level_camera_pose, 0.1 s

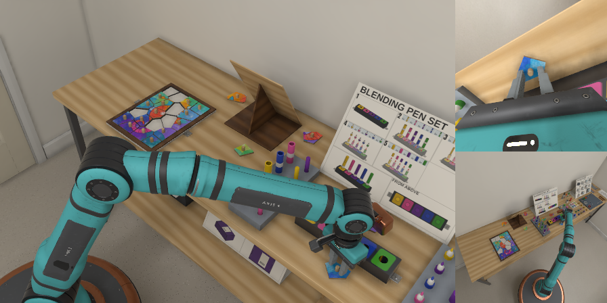R 279 1066 678, 0 100 0, -56 0 83, 27. Base. Camera 1092, 0 69 72, 100 1 0
R570767419500600500444500583027 B500500500

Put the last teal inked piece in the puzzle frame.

hold
